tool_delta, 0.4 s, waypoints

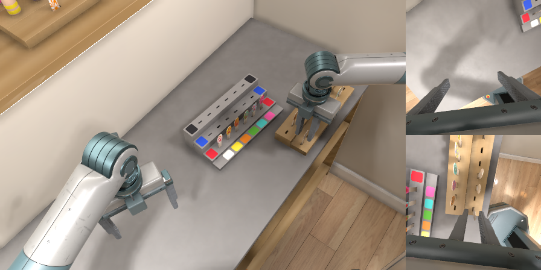R 229 876 592, 0 100 0, 77 0 -64, 28. L -189 739 293, 0 100 0, 88 0 48, 128. Base. Camera 952, -7 82 57, 100 8 0

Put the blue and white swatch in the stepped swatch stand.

R500500501500500499500 L500500500 B500500500
